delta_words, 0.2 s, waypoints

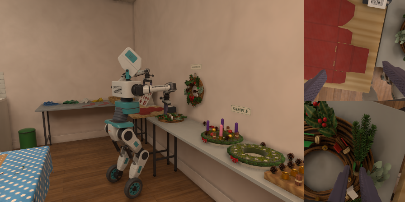R 153 463 2220, -7 99 16, -44 -17 88, 23. L -59 219 2462, 0 100 0, 64 0 -77, 128. Base. Camera 535, 0 14 99, 100 2 0

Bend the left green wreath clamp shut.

R left 2 down 15 away 2 cw 1 close 23 L right 0
